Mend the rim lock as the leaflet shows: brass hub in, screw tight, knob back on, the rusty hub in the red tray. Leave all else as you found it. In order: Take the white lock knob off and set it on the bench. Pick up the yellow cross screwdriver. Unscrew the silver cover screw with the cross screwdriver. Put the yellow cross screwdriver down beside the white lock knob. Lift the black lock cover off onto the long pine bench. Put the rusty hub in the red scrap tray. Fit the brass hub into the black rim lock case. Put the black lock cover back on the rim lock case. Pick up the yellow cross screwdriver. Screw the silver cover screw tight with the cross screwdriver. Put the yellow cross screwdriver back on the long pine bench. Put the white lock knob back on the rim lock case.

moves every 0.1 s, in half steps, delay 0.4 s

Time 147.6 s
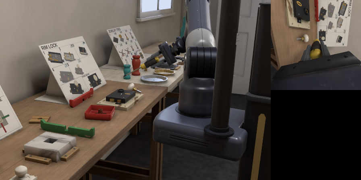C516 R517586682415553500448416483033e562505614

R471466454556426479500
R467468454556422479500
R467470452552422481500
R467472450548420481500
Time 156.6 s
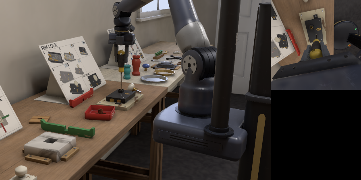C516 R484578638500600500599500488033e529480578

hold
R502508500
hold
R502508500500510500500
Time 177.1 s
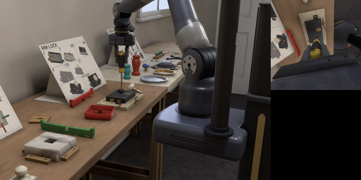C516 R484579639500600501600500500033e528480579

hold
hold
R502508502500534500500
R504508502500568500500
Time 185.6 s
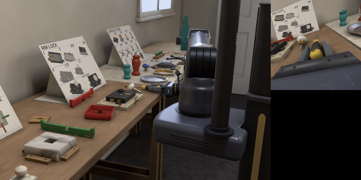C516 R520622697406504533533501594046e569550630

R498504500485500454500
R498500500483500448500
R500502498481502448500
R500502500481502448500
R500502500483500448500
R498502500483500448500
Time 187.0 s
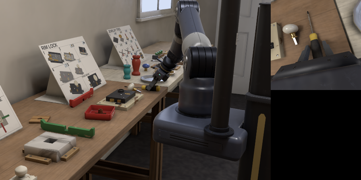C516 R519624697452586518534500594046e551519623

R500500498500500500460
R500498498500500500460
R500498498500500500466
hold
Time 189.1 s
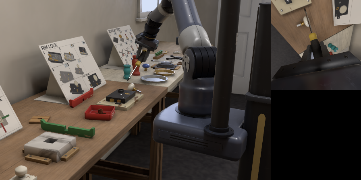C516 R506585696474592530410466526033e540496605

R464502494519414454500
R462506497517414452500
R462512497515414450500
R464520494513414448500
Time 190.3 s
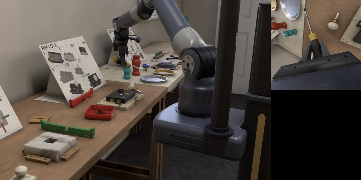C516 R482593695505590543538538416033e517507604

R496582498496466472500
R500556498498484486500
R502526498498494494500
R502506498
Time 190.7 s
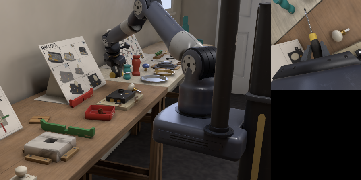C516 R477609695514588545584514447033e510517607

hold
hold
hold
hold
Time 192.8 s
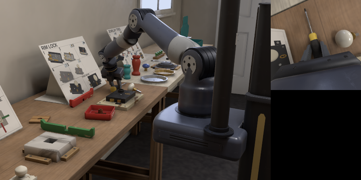C516 R476625695519587545593500462033e507528610

hold
hold
hold
R502498500500500500514
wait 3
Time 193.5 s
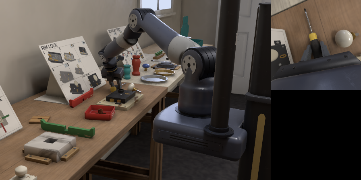C516 R476625694519587545593500462033e507528610

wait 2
R500468498
R502438498502504504518
R504432496506532520500
R508446496507562538500
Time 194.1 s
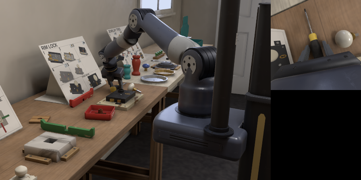C516 R477625695519587545593500462047e507528610

R512460496507578548500
R514472494507584548500
R516482492505586546500
R518486492503588546500
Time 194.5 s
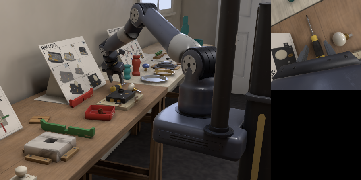C516 R477615694518587545588506454059e508521608

R520490492501590544500
R520492490501590544500
R520494490499592542500
R520496490497592540500
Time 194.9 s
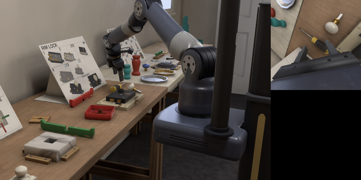C516 R479609693513591540538533414065e512515607

R522498490497592538500
R524498490496592536500
R522498490494592536500
R522500490492592534500
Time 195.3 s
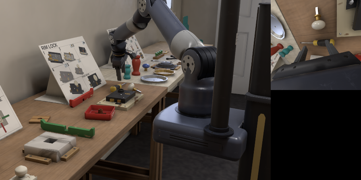C516 R484607691507594532456532416065e517511608

R524502490492594532500
R524502490490594530500
R526502490488596530500
R524504490488594528500
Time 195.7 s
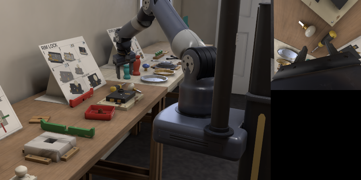C516 R488607689503596527411515457065e520510608

R526504490488594526500
R526504488486594524500
R528504488484594524500
R528504488482594522500
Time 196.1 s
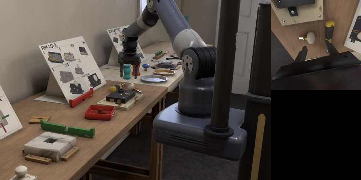C516 R493608687497598520404492527065e525508609

R530506488480596520500
R530506488480594518500
R532506488482586516500
R532506486484574512500
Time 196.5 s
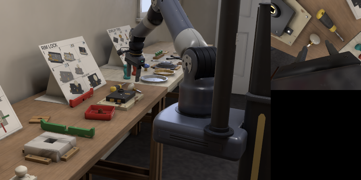C516 R498609685491599514447484583065e529507610

R520502492490542508500
R506498496496514502500
hold
hold
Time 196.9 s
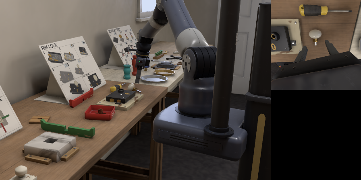C516 R504611683485599508516494599065e534506611

R478508506496498488500
R456518515492498474500
R446524517488498466500
R454522515488498464500
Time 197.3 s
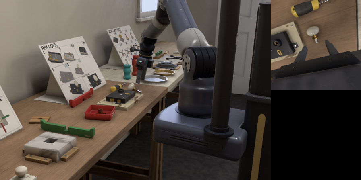C516 R507611682484598506535500594065e536505612

R470532508488498466500
R486544502490500472500
R500548498496500482500
R506540496500500494500
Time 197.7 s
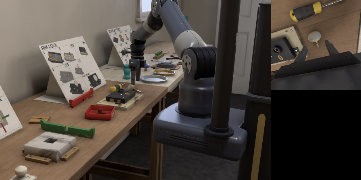C516 R498615685503600499533500594065e524521617

R506522496
hold
hold
hold
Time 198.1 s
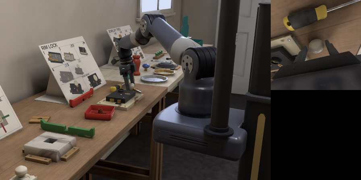C516 R496623686520598493533500594065e518534619

R500494500
R502492500
R502494500
hold
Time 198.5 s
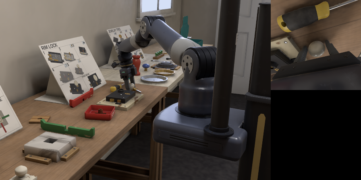C516 R496626685520598493533500594065e518535620

hold
hold
R502498498500500500460
R502498498500500500460
R500498498500500500460
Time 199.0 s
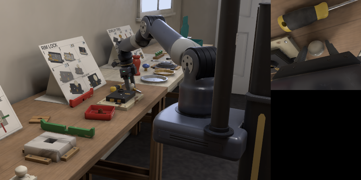C516 R496625686520598493533500594065e518535620

R500498498500502500460
R500498498500500500490
R502498500500500500490
R502498500500500500490
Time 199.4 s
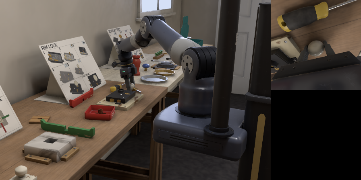C516 R496625686520598493533500594051e518535620

hold
hold
hold
hold
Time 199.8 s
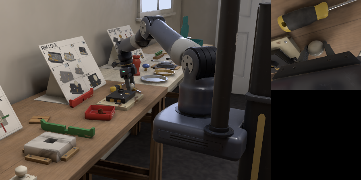C516 R496625686520598493533500594051e518536620

R500468498502500504500
R500438494504500510500
R498424486508500522500
R498428478510500532500
R498436470513500538500
R495448462515500542500
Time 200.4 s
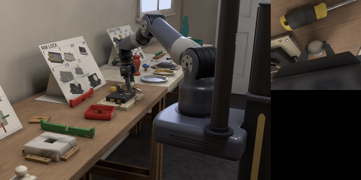C516 R496621686518598494533500594051e519534619

R495458454517500546500
R495466450517500546500
R497474448515500546500
R497480448515500546500
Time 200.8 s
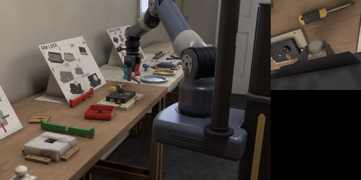C516 R495608681494600502533500594051e526511612

R497486450515500542500
R499490452512500536500
R499492452510500534500
R497494452510500534500
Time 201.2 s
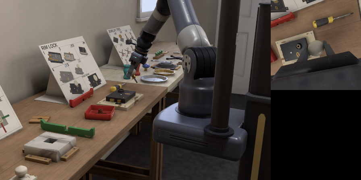C516 R494601670460591514533500594051e536494602

R497496446512500534500
R499498442512500536500
R499498448510500530500
R499500460508500520500
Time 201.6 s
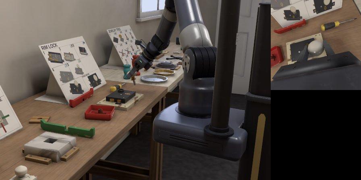C516 R493599658436573523534500594051e543488597

R498500476506498510500
R498500492502498504500
hold
hold
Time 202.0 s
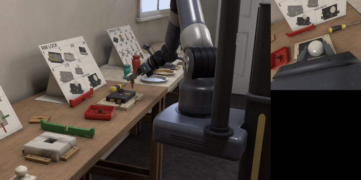C516 R493599649423557529535500594051e545488598

hold
hold
hold
hold
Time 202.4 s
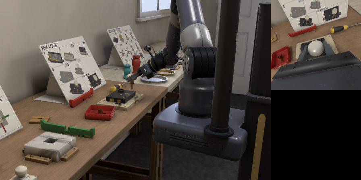C516 R493599647421554529534499594051e545489599

R500500498
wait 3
R472500510
R444502523500502502500
R438502525
R450500519
R472498510
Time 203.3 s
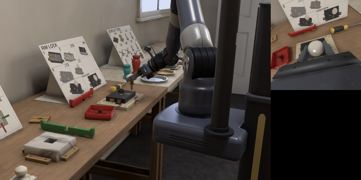C516 R492599647421554529534499594051e544490600

R490498502
hold
hold
R502500500
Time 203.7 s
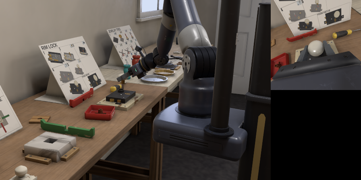C516 R480600652421554530535500594051e537492601

R504504500502500500500
R504506500
R502508500
R500510500
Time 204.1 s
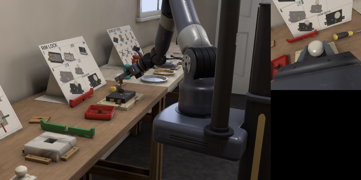C516 R480600652421554530535500594051e537492601

R500510498
R500510498
R502510498
R502510500
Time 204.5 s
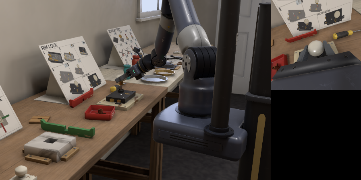C516 R480602652421554530535499594051e537493602

R502510500
R502510500
R500510498
R500510498
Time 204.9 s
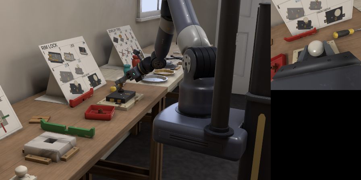C516 R480605652421553530535499594051e536496604

R502510498
R502508498
hold
R502504498
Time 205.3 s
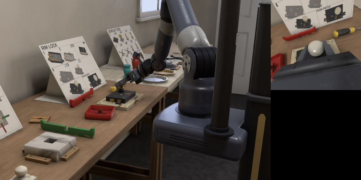C516 R480607652421553530535499594051e536498605

R502504498500498500500
hold
hold
R500498500500500500500
hold
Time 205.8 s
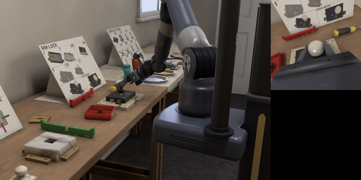C516 R480608652421553530535499594051e536499606

hold
hold
R502500498500500500519
hold
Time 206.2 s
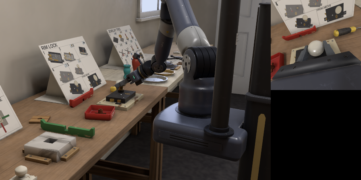C516 R480608652420553530534499594051e536499606

hold
R500498498
hold
hold
R522480492
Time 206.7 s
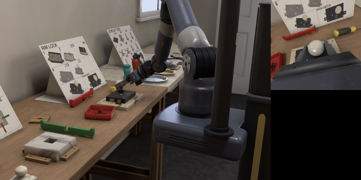C516 R480608652420553530534499594062e536499606

R544458483
R560438469
R563432455
R557432435
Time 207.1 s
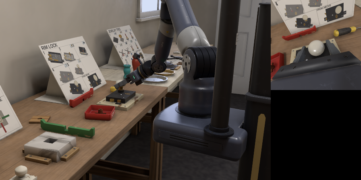C516 R480608652420553529534499594070e536499606

R547440421500500498500
R535454430
R527464444
R514482470
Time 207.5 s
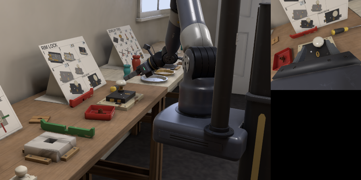C516 R493595644420553530535499594070e545488597

R504494490
hold
hold
hold
